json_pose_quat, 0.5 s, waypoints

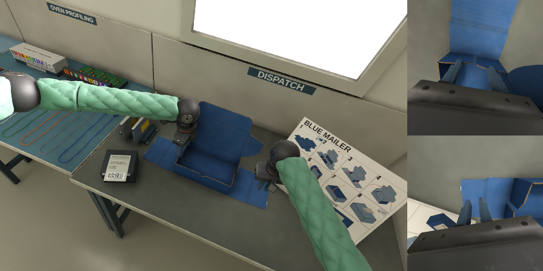R 833 -253 91, -1 -2 -100, -41 91 -1, 18. L 805 98 84, -1 0 -100, 99 13 -1, 60. Base. Camera 321 -195 808, 61 27 -74, 53 -84 13
{"right": {"position": [0.833, -0.253, 0.091], "rotation": [0.008, 0.211, -0.978, 0.008], "gripper": 0.018}, "left": {"position": [0.805, 0.098, 0.084], "rotation": [0.001, -0.659, -0.752, 0.003], "gripper": 0.060}, "base": [0.000, 0.000, 0.000]}

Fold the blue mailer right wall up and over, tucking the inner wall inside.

{"right": {"position": [0.846, -0.315, 0.009], "rotation": [-0.003, 0.014, -1.000, 0.018], "gripper": 0.007}, "left": {"position": [0.803, 0.098, 0.077], "rotation": [0.002, -0.661, -0.750, 0.003]}}
